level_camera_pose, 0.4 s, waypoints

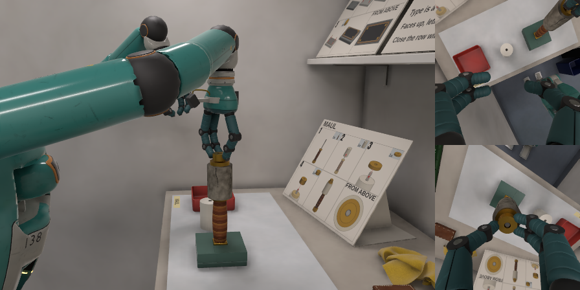R 6 187 850, -1 100 0, -61 -1 79, 21, tips 0 -21 145, 12 18 146, -12 16 146. L -104 131 1049, 28 95 -12, -37 -1 -93, 48, tips 0 33 130, 12 -32 130, -12 -32 130. Base. Camera 1247, 0 20 98, 100 0 0
R502547462499600500439499579021t500500500i500500500m500500500 L474533512528595488463499407048t500500500i500500500m500500500 B500500500

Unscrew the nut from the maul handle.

R501547462499600500400499496007t500520492i500484494m500484494
